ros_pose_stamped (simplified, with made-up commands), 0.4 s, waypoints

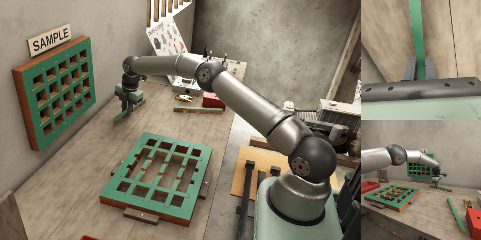R 709 -354 19, 15 -4 -99, -96 22 -16, 15. Camera 253 676 690, 17 -83 -53, -97 -25 7
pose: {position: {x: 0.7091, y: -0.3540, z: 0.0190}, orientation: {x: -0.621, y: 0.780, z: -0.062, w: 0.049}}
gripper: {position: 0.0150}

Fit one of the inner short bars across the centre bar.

pose: {position: {x: 0.7030, y: -0.3451, z: 0.0593}, orientation: {x: -0.619, y: 0.782, z: -0.056, w: 0.054}}
gripper: {position: 0.0001}
